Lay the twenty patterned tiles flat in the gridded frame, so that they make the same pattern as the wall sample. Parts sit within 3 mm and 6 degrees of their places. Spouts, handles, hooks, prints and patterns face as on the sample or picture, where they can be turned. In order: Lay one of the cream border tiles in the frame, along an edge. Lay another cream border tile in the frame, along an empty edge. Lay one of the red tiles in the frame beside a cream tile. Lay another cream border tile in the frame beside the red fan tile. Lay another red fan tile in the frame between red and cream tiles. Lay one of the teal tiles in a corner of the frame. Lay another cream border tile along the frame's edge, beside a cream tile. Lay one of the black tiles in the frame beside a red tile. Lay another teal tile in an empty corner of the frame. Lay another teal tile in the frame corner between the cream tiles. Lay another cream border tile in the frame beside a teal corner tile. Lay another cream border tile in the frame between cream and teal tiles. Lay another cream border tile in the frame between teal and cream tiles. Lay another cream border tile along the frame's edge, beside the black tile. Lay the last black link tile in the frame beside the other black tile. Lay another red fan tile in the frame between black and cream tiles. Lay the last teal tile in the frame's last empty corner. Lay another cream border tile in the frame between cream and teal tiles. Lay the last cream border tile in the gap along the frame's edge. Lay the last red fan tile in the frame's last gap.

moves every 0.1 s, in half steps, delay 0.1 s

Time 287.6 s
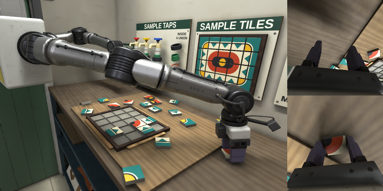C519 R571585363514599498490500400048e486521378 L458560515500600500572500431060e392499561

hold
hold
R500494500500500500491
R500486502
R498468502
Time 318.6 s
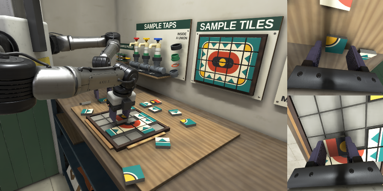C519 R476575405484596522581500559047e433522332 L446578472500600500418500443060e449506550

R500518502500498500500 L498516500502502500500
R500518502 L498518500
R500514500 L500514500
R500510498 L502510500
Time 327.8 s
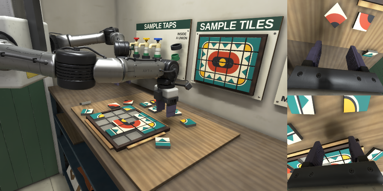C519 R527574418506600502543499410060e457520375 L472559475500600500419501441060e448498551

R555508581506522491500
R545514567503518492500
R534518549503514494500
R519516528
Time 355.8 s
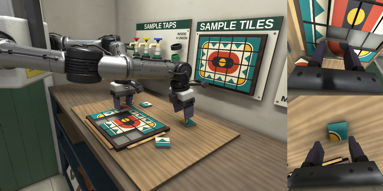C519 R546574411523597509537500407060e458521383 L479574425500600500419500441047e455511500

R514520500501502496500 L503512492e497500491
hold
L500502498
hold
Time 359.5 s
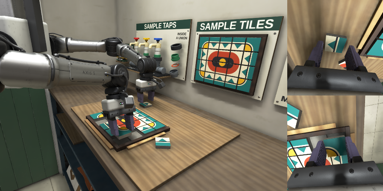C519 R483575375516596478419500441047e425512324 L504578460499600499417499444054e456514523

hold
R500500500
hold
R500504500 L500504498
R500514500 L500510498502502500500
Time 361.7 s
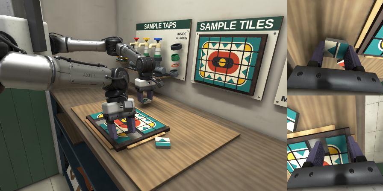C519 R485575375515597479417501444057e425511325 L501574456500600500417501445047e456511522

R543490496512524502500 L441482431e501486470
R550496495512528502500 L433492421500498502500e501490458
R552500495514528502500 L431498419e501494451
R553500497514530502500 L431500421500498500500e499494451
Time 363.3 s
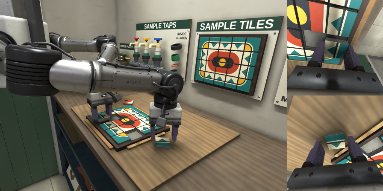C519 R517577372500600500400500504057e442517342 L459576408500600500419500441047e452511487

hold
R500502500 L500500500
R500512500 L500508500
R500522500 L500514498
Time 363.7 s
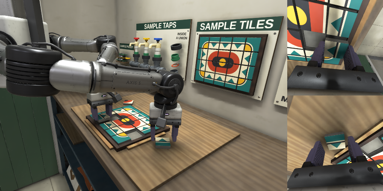C519 R517578372500600500400500504057e442518342 L459577408500600500419500441047e452512487

R500524500 L500516498
R500516502 L500514498
R502510502 L500510500
R502506500500500500482 L500508500500500500510
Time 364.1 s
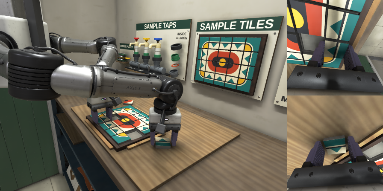C519 R517582372500600500400500504057e442520343 L459580407500600500419500441047e452514486

R500504500e504494503 L500504500500500500507
R500502500 L500504500
hold
R500500500
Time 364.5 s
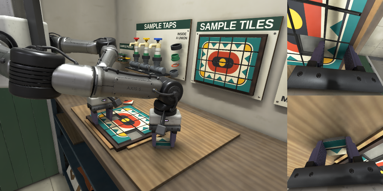C519 R517582372500600500400500504047e442519343 L459581407500600500419500441054e452514486

hold
R500500500500500500491
R500498500 L500496500
R500492500 L500492500
R498478500 L500484502
R498464502500498500500 L503476507500498500506
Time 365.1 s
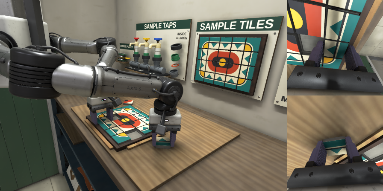C519 R517581372500600500400500504047e442518343 L459579407500600500419500441054e452513486

R491460505500492500500 L510472524500490500500
R484464507500486500500 L518472546500480500500e511470541
R474474512500478500500 L525482567500472500500e513472561
R467488514500474500500 L530492583500466500500e515484578
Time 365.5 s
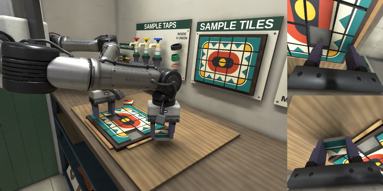C519 R514573373500600500400500496047e440515340 L462574414500600500425500434060e454508495

R465496516500472500500 L533498591500462500500
R465500516502470500500 L535500591502462500500
R465502514502470502500 L535500591502462500500
R465500514500470502500 L533498591500462500500
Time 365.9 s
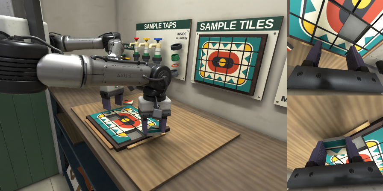C519 R507573376500600500403501475047e436514335 L469573433500600500446500416060e456507513

R465500516500470500500 L533500591500462500500e496488581
R465500516500472500500 L535500591500462500500
R465502514500472500500 L533502589500464500500
R467504512500472500500 L532508585500466500500
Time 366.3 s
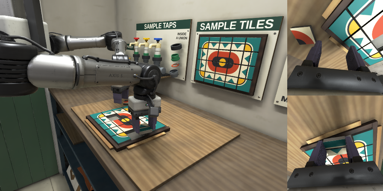C519 R499573380500600500411500455047e433514332 L476573452500600500471500404060e455505530

R474508512500476500500e493498493 L526510570500470500500
R480510509500484502500e495498495 L520512550500478500500
R489510504500492502500e500500500 L512512526502488500500
R496510501500496500500 L504512511
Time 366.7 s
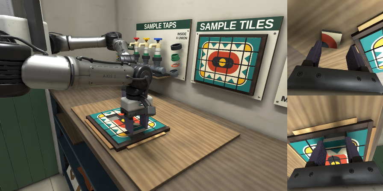C519 R494574382500600500419500442047e432514331 L481575466500600500490500400060e453506539

L500506502
L500502500500500500500
R500500500
hold
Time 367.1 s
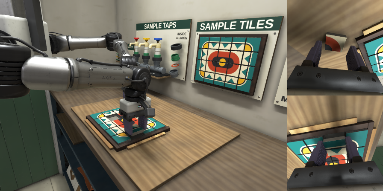C519 R494575382500600500419500441047e432515331 L481577466500600500491500400060e453507539

L500502500
R500506500 L500514500
R500512500 L500524502
R500514500 L500524500498500500500
R500512500 L500516500
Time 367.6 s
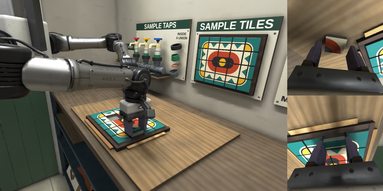C519 R494577382500600500419500441047e432515331 L481580466500600501491501400060e453509539

R500510500 L500510500
R502508498500500500510 L500506500500500500479
R502504498502500500507 L500504500
R500502500 L500504500
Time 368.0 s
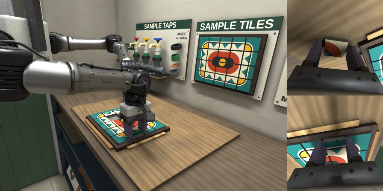C519 R494579382500600500419500441047e432516331 L481582466500600500491500400060e453510539

R500500500500500500500
hold
R500500500
hold
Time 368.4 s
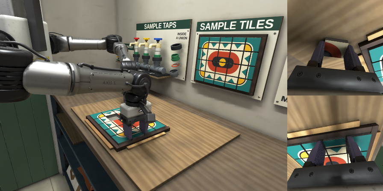C519 R494579382500600500419500441054e432516331 L481582466500600500491500400047e453510539

L500496500500500500491
R500496500 L500490500
R498490500 L500474498
R498482498500500500506 L501462496500506500500e498470500
R497478491e497488495 L498454487500518500500
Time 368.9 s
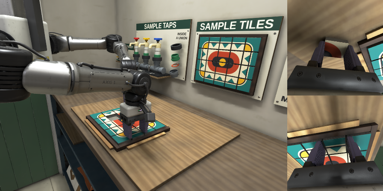C519 R494578382500600500419500441054e432516330 L481579466500600500491500400047e453507539

R496474487 L494458477500532500500
R493476481 L493470462500546500500
R492484474 L492488456502558500500
R489484472 L490496454500564500500
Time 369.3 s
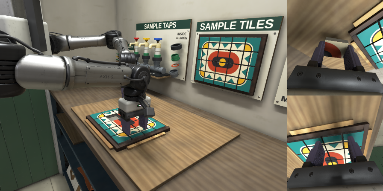C519 R493573379500600500419500441060e429513328 L480572461500600500465500406047e454504534

R489486472 L488498451500564500500
R490486474 L490500452500564500500
R490486474 L490500452500566500500
R491486472 L490500452500566500500e506504456
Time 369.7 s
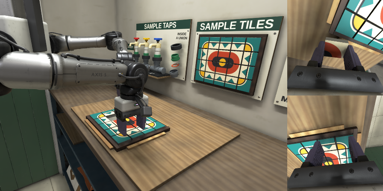C519 R491570373500600500419500441060e425512324 L478571450500600500426500433047e456506526

R491486472 L488500453500564498500e503496460
R490486474 L490500454500564498500
R488486474 L490500454500566500500
R490486474 L490498452500566500500
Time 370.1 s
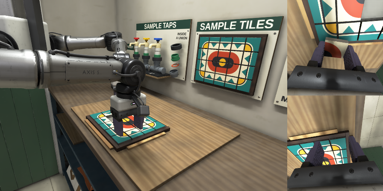C519 R488567367500600500419500441060e421512321 L475571440500600500403501475047e456507516

R491488472 L490500452500564500500
R491486472 L488500451500564500500e498502455
R489486472e482490489 L488500451500566500500e498502455
R489486472 L490498452500566500500e496506457
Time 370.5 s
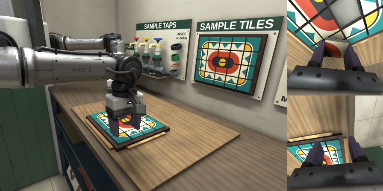C519 R486564361500600500419500441060e416511318 L473571430500600500403500522047e456508507

R490484474e482488489 L490498452498564500500e497506457
R490490474 L490506454500564500500e495514459
R492484476 L490504455500560500500e493508458
R492494476 L492516464500550500500e493514462
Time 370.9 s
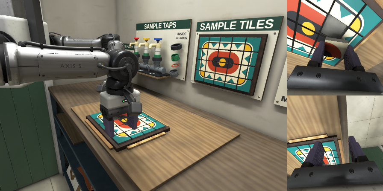C519 R484561356500600500419500441060e412508316 L471571420500600500424500564047e455510497

R493492484 L493516472500538500500
R495492493 L496514487500522500500
L499510494
L502508498
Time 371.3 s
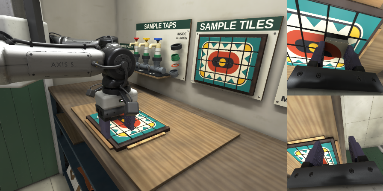C519 R483560353500600500419500441060e411509315 L470575415500600500441500581047e454513494

L500502500500500500500
hold
hold
L500508502
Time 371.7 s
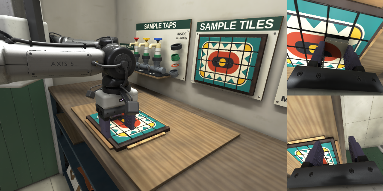C519 R483560353500600500419500441060e411509315 L470575415500600500441500581047e454513493

L500514502
L500516502
L500514500500502500500
L500510500
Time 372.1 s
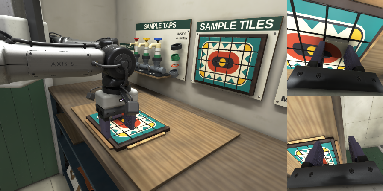C519 R483560353500600500419500441060e411509315 L470578415500600500441500581047e454515494

L500506500500500500510
L500504500498500500507
hold
L500502500500500500500
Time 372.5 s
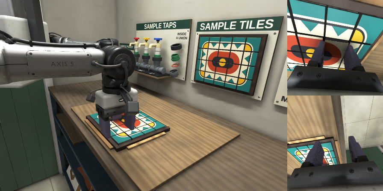C519 R483560353500600500419500441060e411509315 L470579415500600499442501581047e454515494

hold
hold
hold
L500498500
L500494500
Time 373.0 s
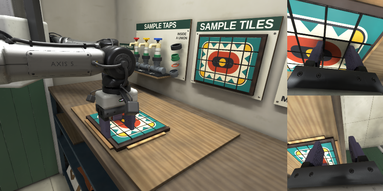C519 R483560353500600500419500441060e411509315 L470579415500600500441500581054e454515494

L498488502
L495480507500500500506
L484466524
L473456540
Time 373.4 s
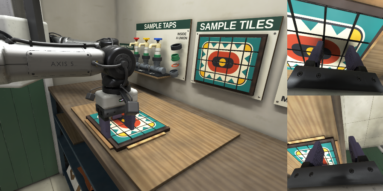C519 R483560352500600500419500441060e411509315 L469576416500600500441500581054e455513497

L459450560e509456567
L448448574e506452580
L441448581e502452582
L441450579
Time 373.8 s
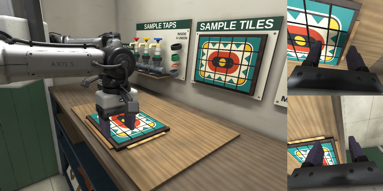C519 R483560353500600500419500441060e411509315 L460566429500600499441501581060e456503512

L452456565
L467464547
L481476525
L492486511
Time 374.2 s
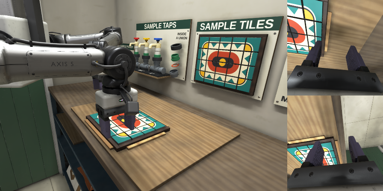C519 R483560353500600500419500441060e411509315 L451557442500600499441501581060e455498523

hold
hold
hold
hold
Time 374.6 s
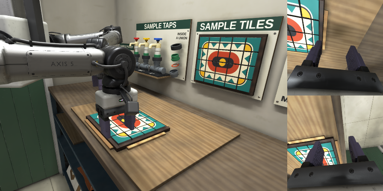C519 R483560353500600500419500441060e411509315 L450556442500600500441500581060e455497523

hold
hold
hold
hold
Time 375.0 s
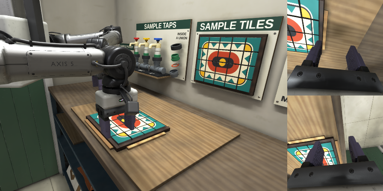C519 R483560353500600500419500441060e411509315 L450556442500600500441500581060e455497523

hold
hold
hold
hold
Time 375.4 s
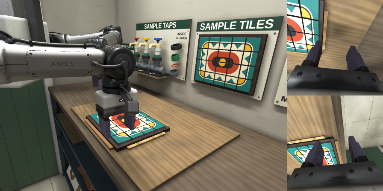C519 R483560353500600500419500441060e411509315 L450556442500600500441500581060e455497523

done
